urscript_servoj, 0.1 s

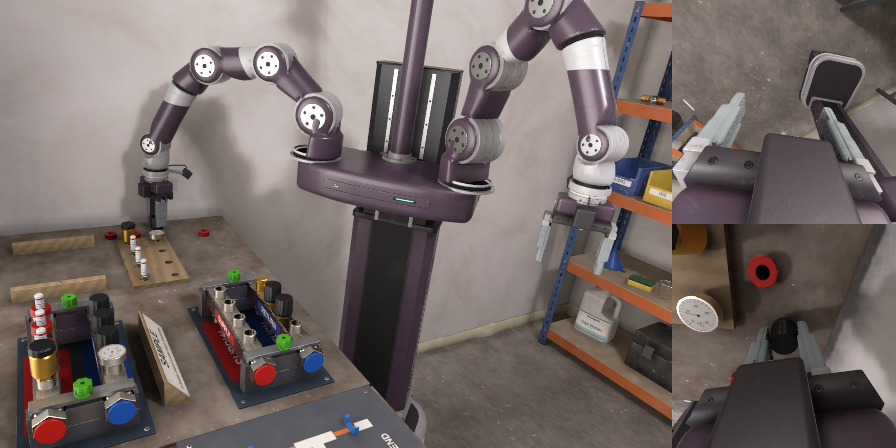R joints 82 48 37 65 1 29 -60, 125 -629 32, 1 -1 -100, -37 -93 0, 34. L joints 52 8 21 122 0 29 -52, 241 415 227, 0 0 -100, 0 -100 0, 94. Torso joints 769. Base. Camera 1235 276 600, -88 -30 -36, -35 93 10
servoj([1.4280, 0.8419, 0.6519, 1.1386, 0.0133, 0.4993, -1.0556]) # right
rq_move(162) # right
servoj([0.9008, 0.1420, 0.3676, 2.1306, 0.0038, 0.5022, -0.9044]) # left
rq_move(0) # left
set_torso([0.769])
set_base([0.000, 0.000, 0.0000])

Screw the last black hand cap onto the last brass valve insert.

servoj([1.3935, 0.7240, 0.6764, 1.2316, 0.0126, 0.5052, -1.1393]) # right
rq_move(173) # right
servoj([0.9011, 0.1435, 0.3676, 2.1293, 0.0040, 0.5026, -0.9048]) # left
set_base([0.000, 0.000, 0.0001])
